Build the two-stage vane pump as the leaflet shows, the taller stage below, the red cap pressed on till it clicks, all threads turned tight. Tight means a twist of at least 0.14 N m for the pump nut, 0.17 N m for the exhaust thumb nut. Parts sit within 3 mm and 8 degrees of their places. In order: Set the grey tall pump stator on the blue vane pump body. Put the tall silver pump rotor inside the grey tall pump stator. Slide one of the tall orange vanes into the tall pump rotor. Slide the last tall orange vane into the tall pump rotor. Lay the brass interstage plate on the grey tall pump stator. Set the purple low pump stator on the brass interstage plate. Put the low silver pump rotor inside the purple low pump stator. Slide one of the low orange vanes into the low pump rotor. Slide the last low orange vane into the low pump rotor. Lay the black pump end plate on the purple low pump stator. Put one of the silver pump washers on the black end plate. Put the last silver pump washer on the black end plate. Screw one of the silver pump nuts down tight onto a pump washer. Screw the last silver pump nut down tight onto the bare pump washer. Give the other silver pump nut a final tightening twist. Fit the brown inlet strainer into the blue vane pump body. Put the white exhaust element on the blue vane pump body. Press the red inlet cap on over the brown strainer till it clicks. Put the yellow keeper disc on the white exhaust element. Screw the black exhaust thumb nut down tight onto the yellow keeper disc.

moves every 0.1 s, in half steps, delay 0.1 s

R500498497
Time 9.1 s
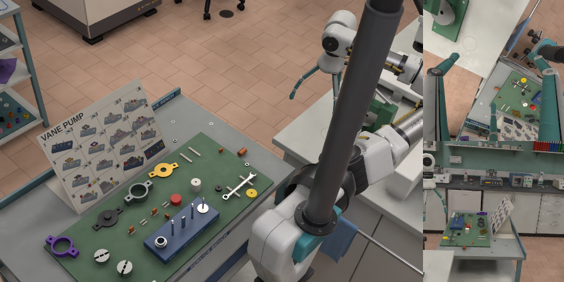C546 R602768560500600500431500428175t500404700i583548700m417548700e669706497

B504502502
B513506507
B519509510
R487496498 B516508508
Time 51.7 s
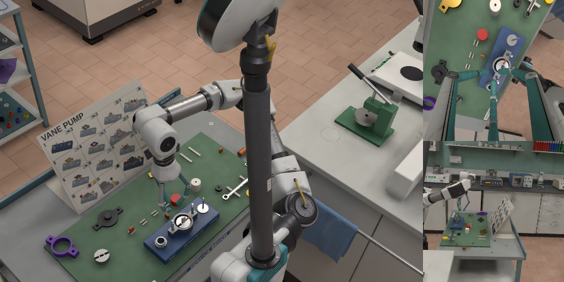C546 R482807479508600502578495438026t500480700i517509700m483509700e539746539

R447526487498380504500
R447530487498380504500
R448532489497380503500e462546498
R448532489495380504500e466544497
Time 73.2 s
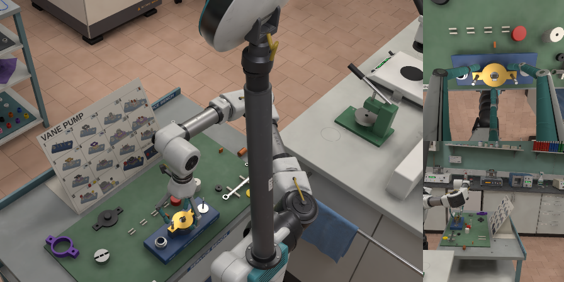C546 R492821478499600501596501529075t500457699i538522700m462522699e547758546

R477412491502502499500
R442420484500506500500
R407442477500508500500
R380470471500510500500
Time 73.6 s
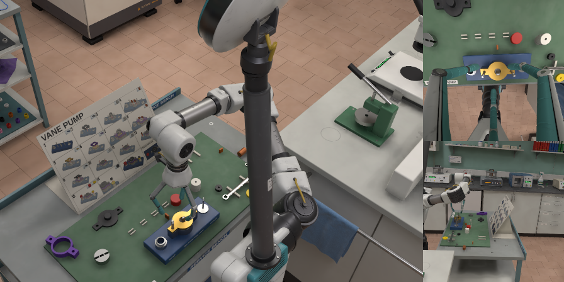C546 R487808477499600501596501527078t500455699i539523699m461523699e544751543

R366496467500510500500
R361518466500512500500
R359530468500512500500
R359536468501512502500e405512441
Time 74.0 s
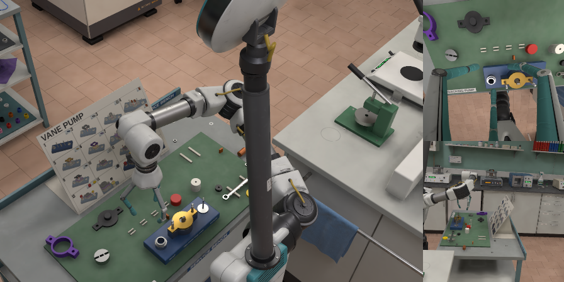C546 R465807472500600500598500521078t500455699i539523699m461523699e528748535

R361538466501512502500e409512436
R361538466500512503500
R361538466500512503500
R359538468500512503500
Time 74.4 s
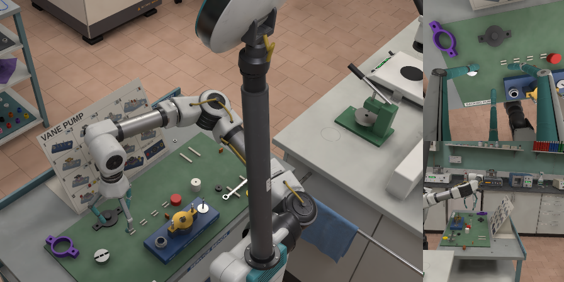C546 R442813467501600500599499514078t500455699i539523699m461523699e512750525

R362538468500512503500
R362540468501512502500
R366544470501510502500
R372546470503510503500
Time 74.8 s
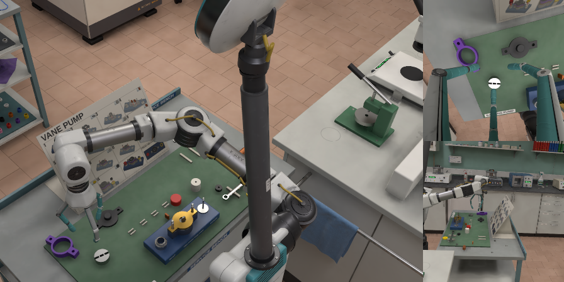C546 R420820463501600500600499508078t500455699i539523699m461523699e497755510

R393546473
R418542478501504504500
R446534486
hold
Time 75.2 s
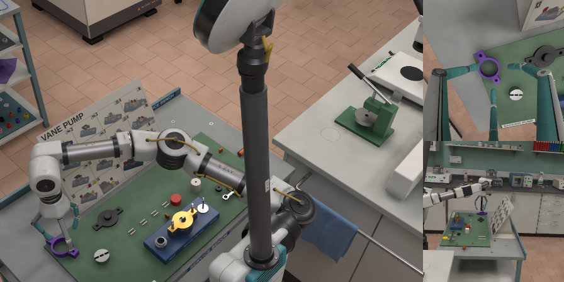C546 R403827459501600500600499504078t500455699i539523699m461523699e486761494

hold
hold
hold
hold
